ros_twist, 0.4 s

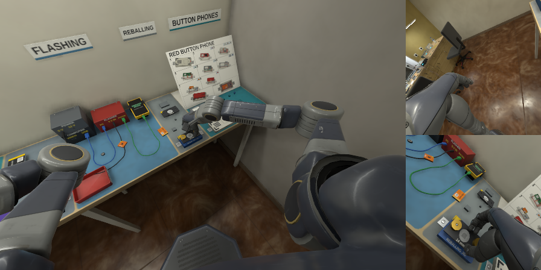R 548 -120 45, -1 0 -100, 91 41 -1, 29, tips 15 24 124, 24 68 125, 6 68 125, -10 41 65, -21 40 59. L 114 465 252, 2 1 -100, 77 -64 1, 96, tips 15 12 123, 21 -106 124, 4 -106 125, -13 -107 122, -28 -104 102. Base. Head -19 52. Camera 105 -24 592, 59 -20 -79, -32 -95 0

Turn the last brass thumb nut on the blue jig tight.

right_twist: {linear: {x: 0.024, y: -0.105, z: 0.000}, angular: {x: 0.00, y: 0.00, z: 0.00}}
right_gripper: {position: 0.028}
right_thumb: {thumb_x: 0.000, thumb_y: -0.001, thumb_z: 0.000}
right_index: {index_x: 0.000, index_y: 0.000, index_z: 0.000}
right_middle: {middle_x: 0.000, middle_y: 0.002, middle_z: 0.003}
right_ring: {ring_x: 0.000, ring_y: -0.003, ring_z: 0.001}
right_little: {little_x: -0.001, little_y: -0.003, little_z: 0.002}
left_twist: {linear: {x: 0.000, y: 0.002, z: -0.001}, angular: {x: 0.00, y: 0.00, z: 0.00}}
left_gripper: {position: 0.096}
left_thumb: {thumb_x: 0.000, thumb_y: 0.000, thumb_z: 0.000}
left_index: {index_x: 0.000, index_y: 0.000, index_z: 0.000}
left_middle: {middle_x: 0.000, middle_y: 0.000, middle_z: 0.000}
left_ring: {ring_x: 0.000, ring_y: 0.000, ring_z: 0.000}
left_little: {little_x: 0.000, little_y: 0.000, little_z: 0.000}
cmd_vel: {linear: {x: 0.000, y: 0.001}, angular: {z: 0.003}}
head: {pan: 0.00, tilt: 0.00}
